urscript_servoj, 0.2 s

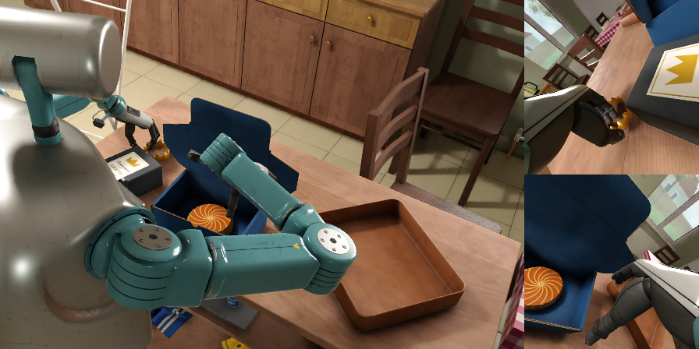R joints 79 30 -80 122 39 -97 84, 467 -74 948, 0 0 -100, 100 0 0, 96, tips 15 -12 123, 21 106 124, 4 106 125. L joints 23 46 -8 81 71 -60 -40, 518 408 797, 4 -3 -100, -84 54 -5, 22, tips 15 -29 125, 21 -66 125, 4 -65 125. Torso joints 291. Base. Camera -197 -653 1778, 59 49 -65, 69 -72 9
servoj([1.3844, 0.5170, -1.3969, 2.1259, 0.6833, -1.6900, 1.4732]) # right
rq_move(0) # right
set_thumb([0.015, -0.012, 0.123]) # right
set_index([0.021, 0.106, 0.124]) # right
set_middle([0.004, 0.106, 0.125]) # right
servoj([0.3983, 0.8085, -0.1414, 1.4078, 1.2431, -1.0484, -0.6934]) # left
rq_move(197) # left
set_thumb([0.015, -0.029, 0.125]) # left
set_index([0.021, -0.066, 0.125]) # left
set_middle([0.004, -0.065, 0.125]) # left
set_torso([0.291])
set_base([0.000, 0.000, 0.0000])

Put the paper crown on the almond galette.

servoj([0.3963, 0.7867, -0.1506, 1.3683, 1.2407, -1.0223, -0.7306]) # left
rq_move(219) # left
set_thumb([0.015, -0.034, 0.125]) # left
set_index([0.021, -0.062, 0.125]) # left
set_middle([0.004, -0.060, 0.125]) # left
set_base([0.000, 0.000, 0.0004])
